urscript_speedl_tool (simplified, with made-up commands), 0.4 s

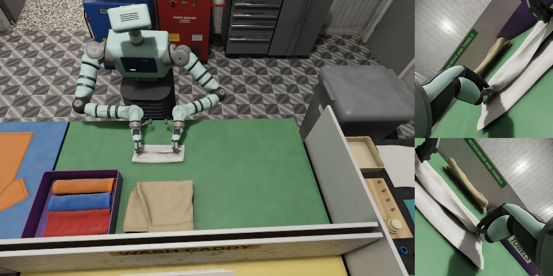R -303 1125 708, 3 86 -50, 14 -50 -85, 0, tips 14 34 103, 18 46 104, 3 47 104. L -113 1127 717, 2 87 -50, 6 49 87, 0, tips 13 -35 102, 18 -48 105, 3 -48 104. Base. Camera 1953, 4 81 58, 100 -5 0

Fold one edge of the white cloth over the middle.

right: speedl(in_tool([0.000, -0.004, 0.000, 0.04, 0.01, -0.02]), a=5)
right: rq_move(255)
right: set_thumb([0.000, -0.005, 0.001])
right: set_index([-0.001, 0.004, 0.001])
right: set_middle([0.000, 0.000, 0.000])
left: speedl(in_tool([0.000, 0.006, -0.003, -0.04, 0.00, 0.00]), a=5)
left: rq_move(255)
left: set_thumb([0.000, 0.000, 0.000])
left: set_index([0.000, 0.000, 0.000])
left: set_middle([0.001, -0.002, 0.001])
set_base([0.000, 0.000, 0.000])
